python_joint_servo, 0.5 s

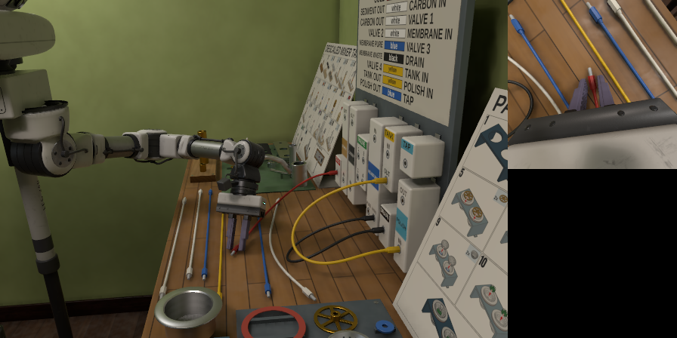R joints -64 78 90 111 -107 -82 67, 655 -35 15, -19 -46 -86, -92 38 0, 20. Torso joints 642. Base. Camera 659 -950 505, 5 95 -31, 100 -6 -4
arm.servo_j([-1.125, 1.367, 1.572, 1.936, -1.865, -1.434, 1.174])
arm.gripper.move(0.020)
torso.move(0.642)
base.move(0.000, 0.000, 0.000)

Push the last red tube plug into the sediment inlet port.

arm.servo_j([-1.127, 1.365, 1.575, 1.936, -1.861, -1.432, 1.176])
arm.gripper.move(0.000)
